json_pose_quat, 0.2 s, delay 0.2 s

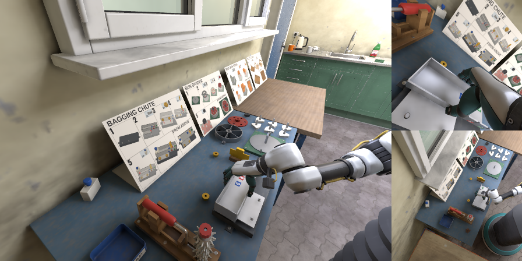R 315 -378 61, 1 0 -100, 77 -64 1, 72, tips 15 4 125, 21 90 126, 4 91 125, -12 91 122, -28 90 109. Base. Camera 535 22 586, -11 -83 -55, -99 11 4
{"arm": {"position": [0.315, -0.378, 0.061], "rotation": [0.003, 0.905, 0.426, 0.003], "gripper": 0.072, "thumb": [0.015, 0.004, 0.125], "index": [0.021, 0.090, 0.126], "middle": [0.004, 0.091, 0.125], "ring": [-0.012, 0.091, 0.122], "little": [-0.028, 0.090, 0.109]}, "base": [0.000, 0.000, 0.000]}

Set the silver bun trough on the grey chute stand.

{"arm": {"position": [0.315, -0.379, 0.059], "gripper": 0.057, "thumb": [0.016, 0.050, 0.116], "index": [0.020, 0.066, 0.124], "middle": [0.004, 0.079, 0.124], "ring": [-0.012, 0.085, 0.122], "little": [-0.027, 0.090, 0.109]}}
